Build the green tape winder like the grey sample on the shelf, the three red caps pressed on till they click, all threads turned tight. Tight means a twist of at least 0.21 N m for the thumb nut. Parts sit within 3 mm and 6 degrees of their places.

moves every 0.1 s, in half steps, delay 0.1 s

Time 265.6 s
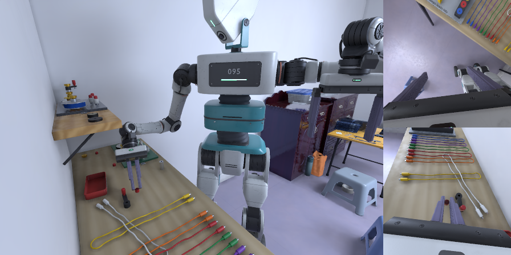C519 R439618414525574438407500463016e471579513 L602552370500600500404500529128e668505399

R491494604501488498500
R491494604501486498500
R489492604500486500500
R489492604500488500500
R490492605500488500500
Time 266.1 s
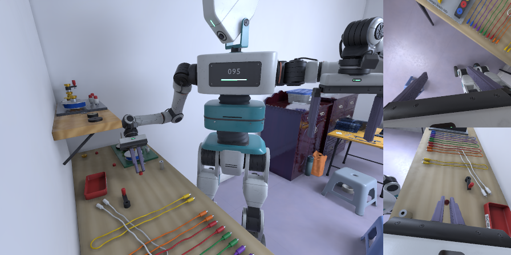C519 R436616443532574441412500452016e474570529 L602552370500600500404500529128e668505399

R491490604501488498500
R489488603503488499500
R489488604502488501500
R490488605500486500500
R491488604501486498500
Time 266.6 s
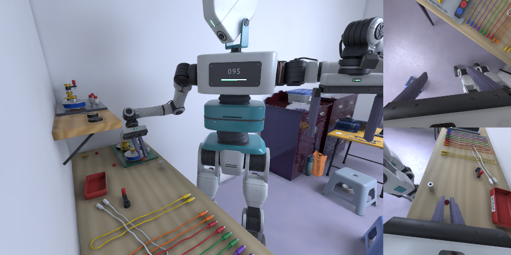C519 R434612472539574445418500442016e477560539 L602552370500600500404500529128e668505399

R489486603501488498500
R489486604502488501500
R489486603502488501500
R490490594500488500500
R492496581500490500500
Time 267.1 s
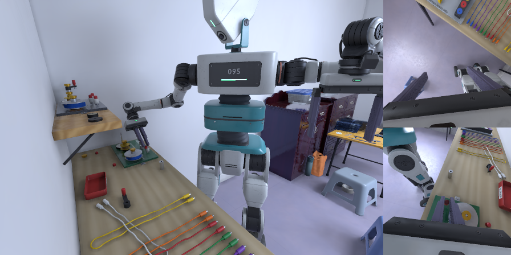C519 R431609498544574449425500434016e475552545 L602552370500600500404500529128e668505399

R496506556503492499500
R497512532503494499500
R497510514
hold
hold
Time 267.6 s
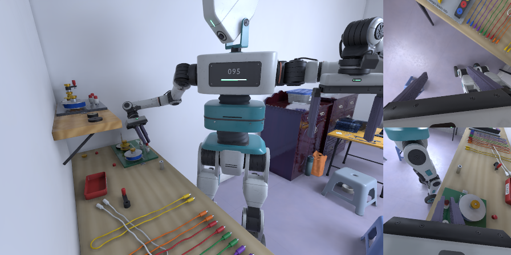C519 R430610509547574452428500430016e472548546 L602552370500600500404500529128e668505399

hold
hold
R501504498
R501510498
R501512498
R500510500
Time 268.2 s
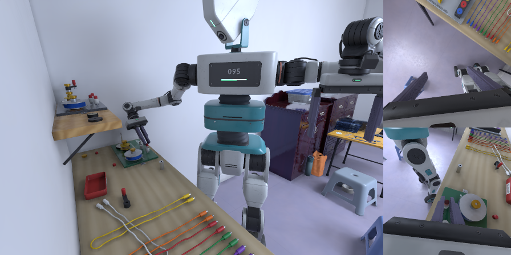C519 R430612509547574452428500430016e472549546 L602552370500600500404500529128e668505399

R500512500
R500516500
hold
hold
hold
R500504500499500502512
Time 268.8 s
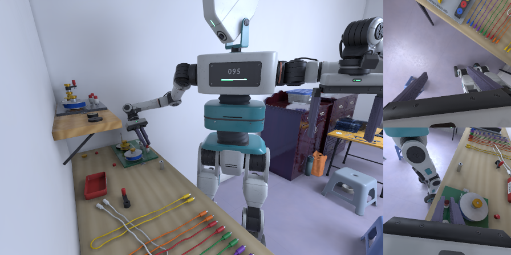C519 R430614509547574452428500430016e472550545 L602552370500600500404500529128e668505399

hold
hold
hold
hold
hold
